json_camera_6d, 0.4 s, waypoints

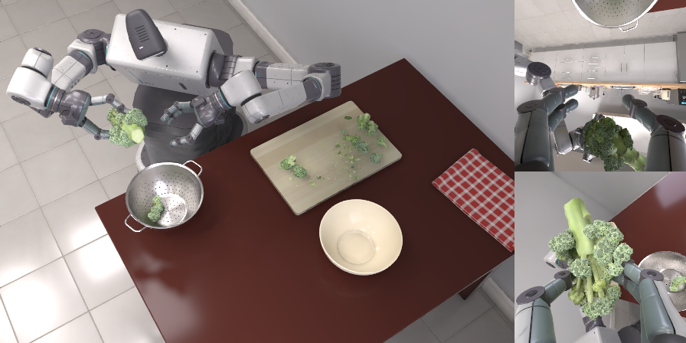R -347 -118 1397, 89 36 28, -45 79 42, 43, tips 0 -40 145, 12 18 147, -12 23 146. L -233 -111 1500, -85 47 24, 30 80 -51, 63, tips 0 40 145, 12 -40 147, -12 -40 146. Camera 1587, 2 -55 -83
{"right": {"position": [-0.347, -0.118, 1.397], "rotation": [0.070, 0.501, -0.862, -0.448, 0.788, 0.422], "gripper": 0.043, "thumb": [0.000, -0.040, 0.145], "index": [0.012, 0.018, 0.147], "middle": [-0.012, 0.023, 0.146]}, "left": {"position": [-0.233, -0.111, 1.500], "rotation": [0.433, 0.364, 0.825, 0.305, 0.802, -0.514], "gripper": 0.063, "thumb": [0.000, 0.040, 0.145], "index": [0.012, -0.040, 0.147], "middle": [-0.012, -0.040, 0.146]}}

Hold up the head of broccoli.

{"right": {"position": [-0.347, -0.118, 1.397], "rotation": [0.071, 0.499, -0.864, -0.446, 0.790, 0.420], "gripper": 0.028, "thumb": [0.000, -0.006, 0.135], "index": [0.012, -0.010, 0.135], "middle": [-0.012, -0.004, 0.135]}, "left": {"position": [-0.216, -0.141, 1.459], "rotation": [0.193, 0.244, 0.950, 0.387, 0.871, -0.302], "gripper": 0.063, "thumb": [0.000, 0.041, 0.145], "index": [0.012, -0.040, 0.147], "middle": [-0.012, -0.040, 0.146]}}
